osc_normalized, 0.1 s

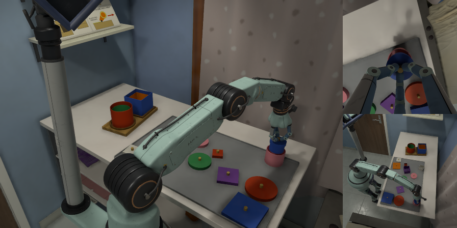R 716 -174 142, 19 -6 -98, -75 -65 -10, 8, tips 0 -11 146, 11 7 146, -10 6 144. Base. Camera -366 -411 862, 68 53 -51, 61 -79 -2

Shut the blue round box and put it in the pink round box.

[0.001, 0.000, -0.082, 0.000, 0.000, 0.000, 1.00, 0.000, -0.015, 0.006, 0.020, 0.011, 0.015, -0.015, 0.012, 0.010, 0.000, 0.000, 0.000]
